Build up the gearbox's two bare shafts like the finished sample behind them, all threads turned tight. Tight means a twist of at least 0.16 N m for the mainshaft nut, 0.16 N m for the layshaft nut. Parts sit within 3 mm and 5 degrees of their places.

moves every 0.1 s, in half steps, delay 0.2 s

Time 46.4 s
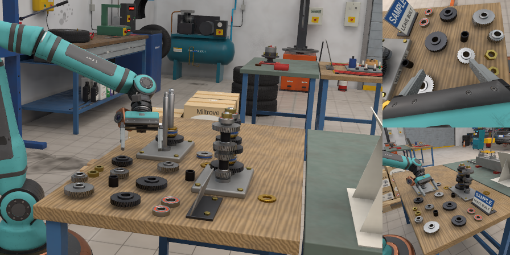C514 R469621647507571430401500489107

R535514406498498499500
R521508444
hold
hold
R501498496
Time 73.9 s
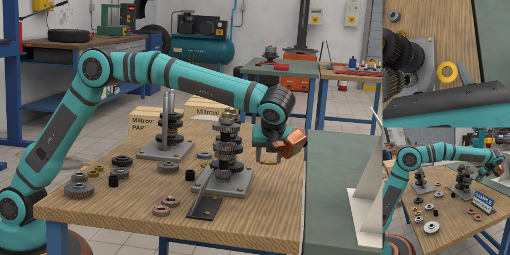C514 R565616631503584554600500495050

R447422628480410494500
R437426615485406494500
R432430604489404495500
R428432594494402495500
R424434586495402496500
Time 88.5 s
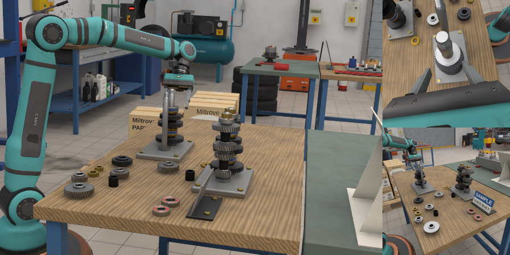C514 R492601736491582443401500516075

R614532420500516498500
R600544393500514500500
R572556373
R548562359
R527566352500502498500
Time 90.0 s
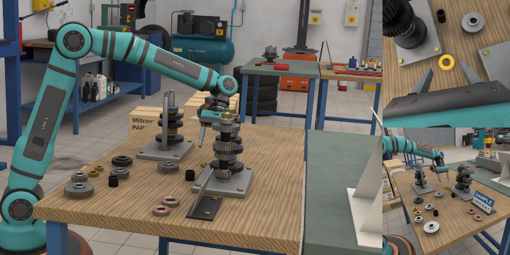C514 R524625685482582446405500530068

hold
R494514488
R492532478
R488550466
R486558460
R488552464
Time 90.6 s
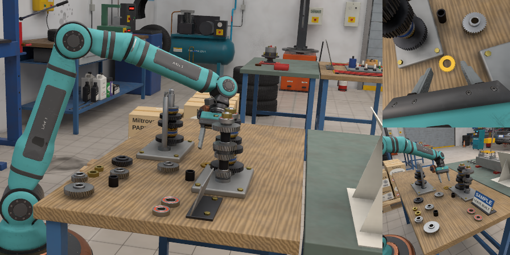C514 R524627684483582446405500530068

R490542474
R494526486
hold
hold
R498500498
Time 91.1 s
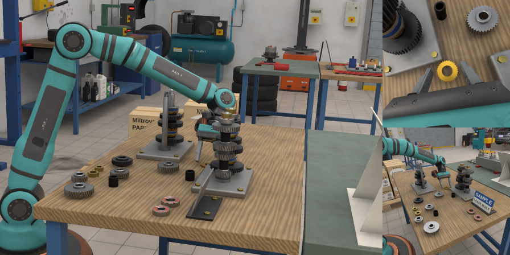C514 R522637678483582446405500530068

R498498498500502500471
hold
R498498498
hold
hold
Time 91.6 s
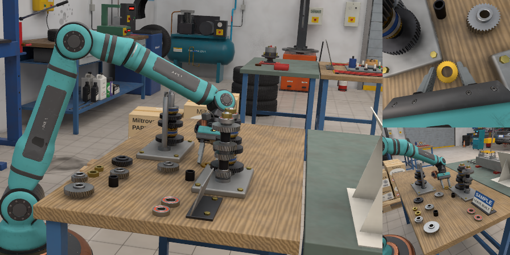C514 R522638677482582446405500531051

hold
R496484500
R494464504502498498500
R488430516504496498500
R479402532510496496500
R468380550516494494500
R460372564520492494500
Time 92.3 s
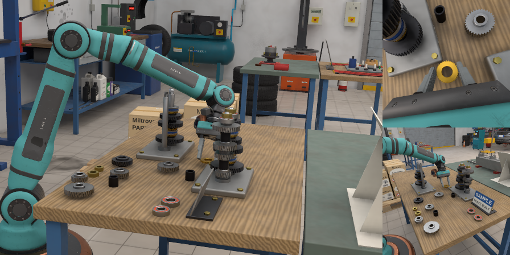C514 R520630679484583447404500529051

R454370575522490493500
R449374581524490493500
R446376586523490494500
R443376585521490497500
R441376585517490497500
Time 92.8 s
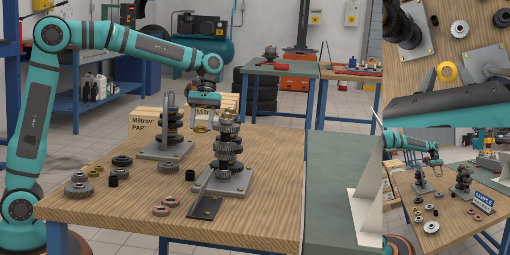C514 R512606694491591459403501524051

R438378585513490498500
R432384586504492501500
R426394588493492502500
R420422589476492503500
R417452586465494506500
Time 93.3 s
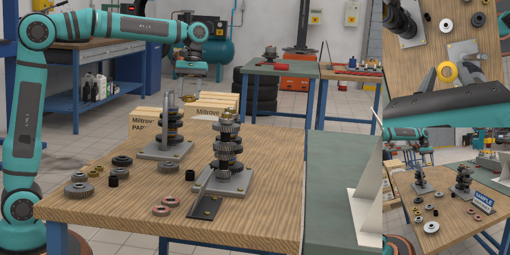C514 R500583711494593464402500517051

R426480571461496506500
R444496550468498506500
R466502527479498504500
R481502513
R491500505
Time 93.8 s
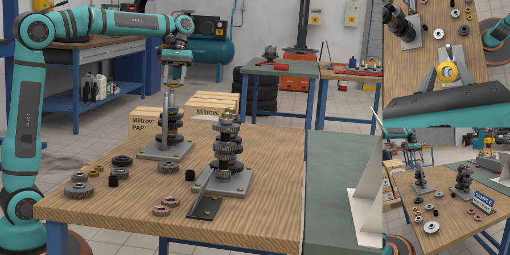C514 R487577724493583445401500514051

hold
hold
R498510498
R498520498
R498532498
R498536500
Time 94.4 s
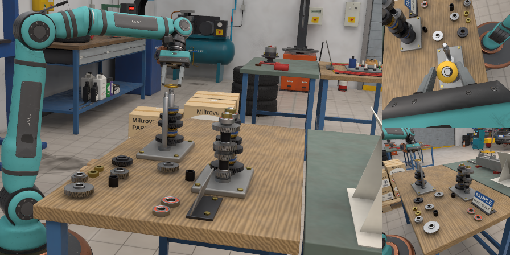C514 R487578725493582443401500513051

R498542500
R496546499500500500500
R496554497
R498560498
R498552498
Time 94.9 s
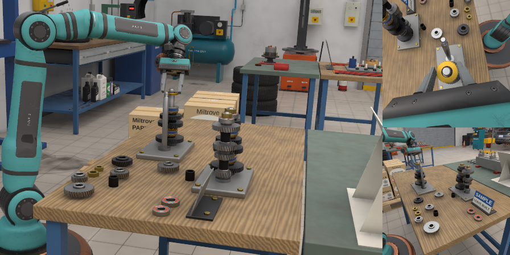C514 R487587725492582443401500513051

R498540500
R496524499
R498512500500500500517
R498504500
hold
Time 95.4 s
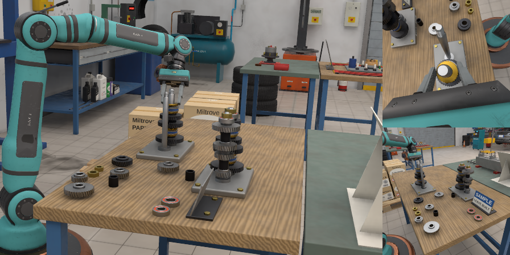C514 R487595725492582443401500513051

hold
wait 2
R497494516
R492490535498500500500
R472484558494498499500
R444482568490496500500
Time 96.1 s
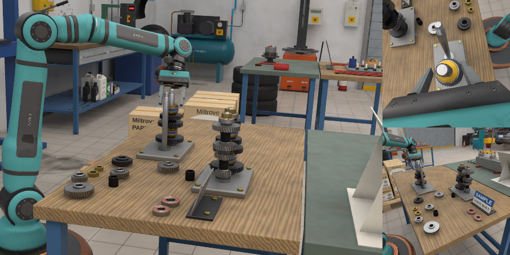C514 R487596726492582443401500514068

R410486554484494501500
R386494528481494503500
R378512479481496503500
R383528436483498503515
R402546394488502502500
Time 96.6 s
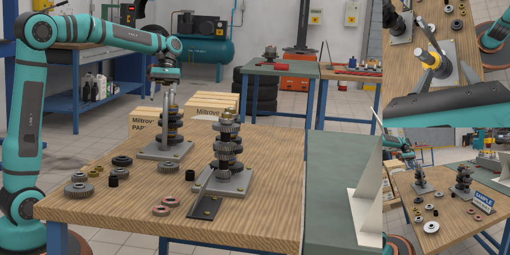C514 R473594736494576436401501510068

R420558369
R437566357496502501500
R447568351
R455572348498494500500
R460576349498486500500
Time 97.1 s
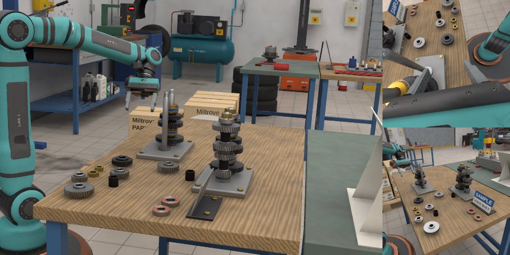C514 R456604715493571430401500511083

R466580354500476500500
R472578364500468500500
R481566390500466500500
R486550421500470500500
R494530455
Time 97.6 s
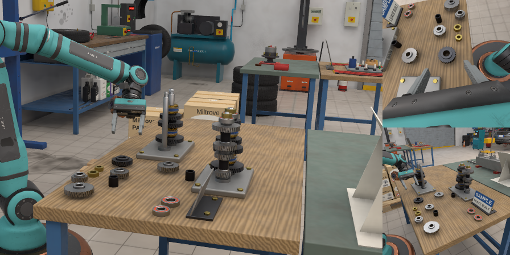C514 R449620686501571429400500499083

R497514476
hold
R499500497501498498500
hold
hold
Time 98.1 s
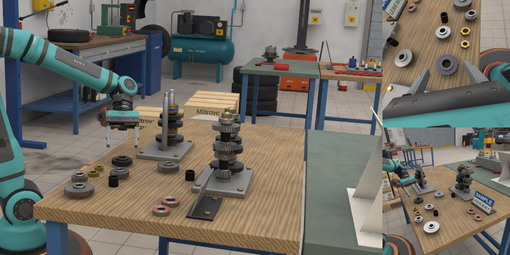C514 R448625678508571430401500488083

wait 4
R499498502
hold
hold
hold
R499514491
R502530479
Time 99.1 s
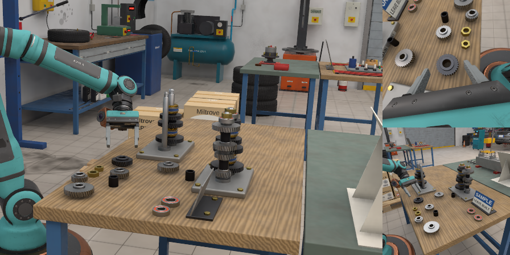C514 R448625678509571430401500488083

R502546467
R504554463
R502550467
R501540475
R499526485
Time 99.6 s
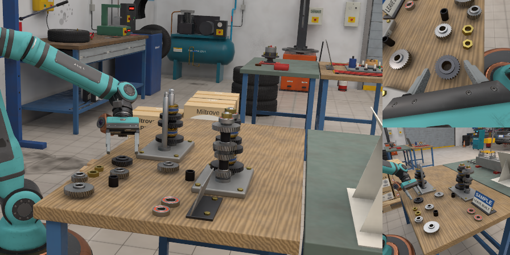C514 R449632673509571430401500488083

hold
R498504499
hold
R499500502500500500471
hold
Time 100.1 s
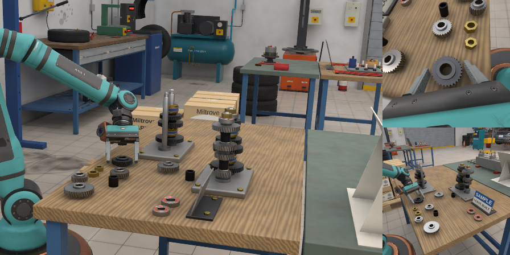C514 R449637671509571430401500488083

hold
hold
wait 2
R498482499
R498462499
R499424502
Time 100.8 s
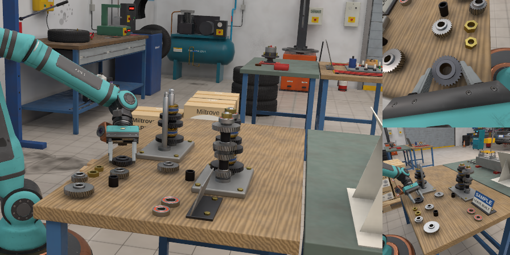C514 R450637671509571430401500488066

R502388507
R504360517498500499500
R508346524
R514346542
R524352559
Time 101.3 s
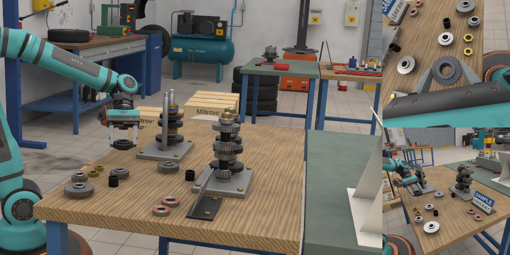C514 R450617673509571430401500487066

R536362577
R546372589
R556384599
R562390606
R567398610
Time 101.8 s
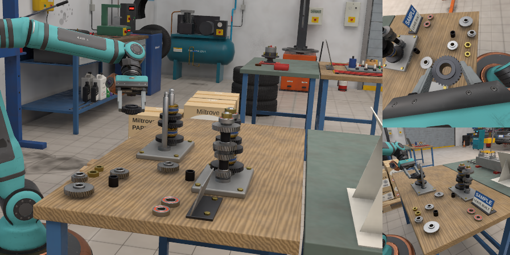C514 R456592685509571430401500487066

R572406612
R582426616
R589448618
R594478616
R592504606
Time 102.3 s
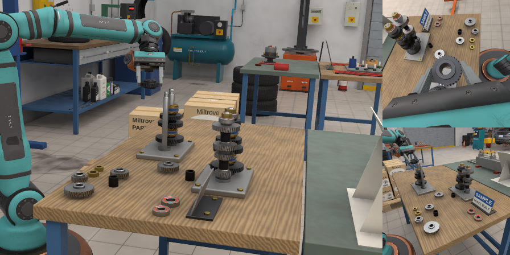C514 R470574707509571430401500487066

R573518582
R553522557
R529516530
hold
hold
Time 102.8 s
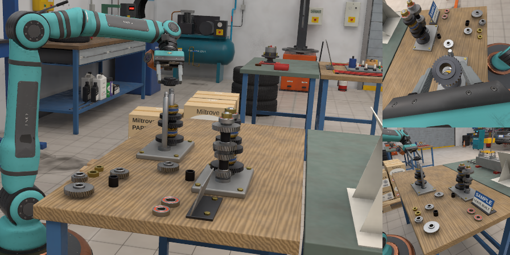C514 R486576725509571430401500488066

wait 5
R497494497
hold
hold
hold
R498496499
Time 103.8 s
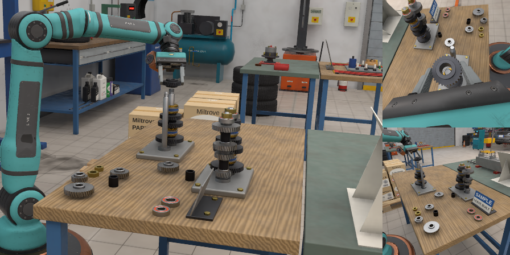C514 R487577725509571430401500487066

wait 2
R498506499
R497516501
R497528501
R496534500
R496538499
R496540499
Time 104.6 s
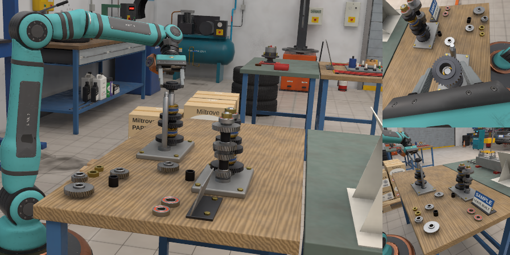C514 R487580726509571430401500487066

R498546499
R498550499
R498544499
R496534499
R496518499
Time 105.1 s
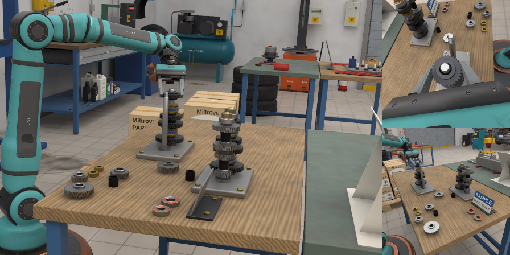C514 R487589726509571430401500487066

R496510499500500500517
hold
hold
hold
hold
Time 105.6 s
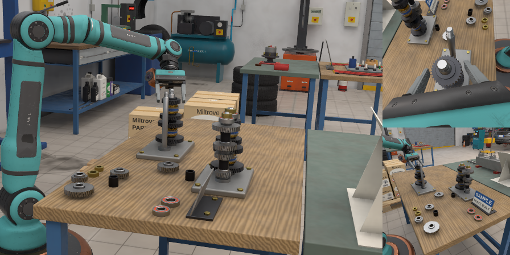C514 R487593726509571430401500487083

hold
R497492507
R496484509
R496464494500502500500
R497442464500504500500
R501420425500506500500
R503406396
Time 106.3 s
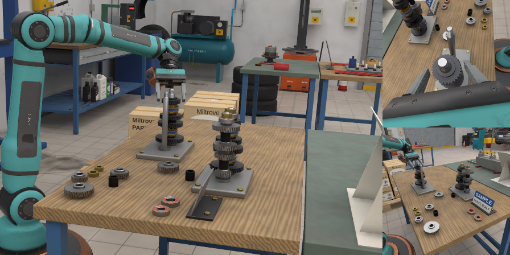C514 R487591726509570430401500488083

R506404374500506500500
R508410360
R509428348500504500500
R511452341498504499500
R509484336
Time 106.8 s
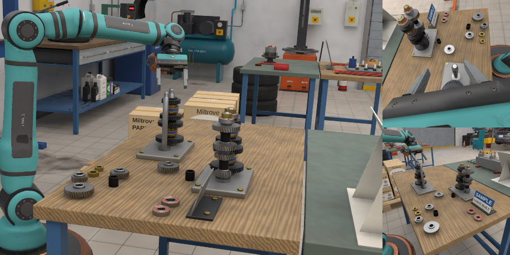C514 R488574705506571430400500491083

R512516337
R510544341
R508564345498498499500
R504578350
R502584351500496500500
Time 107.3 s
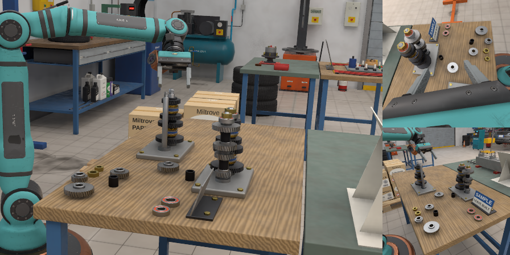C514 R491574674505571430400500493083

R501588355
R501590355500496500485
R501590357
R500592356
R498592358501496498500
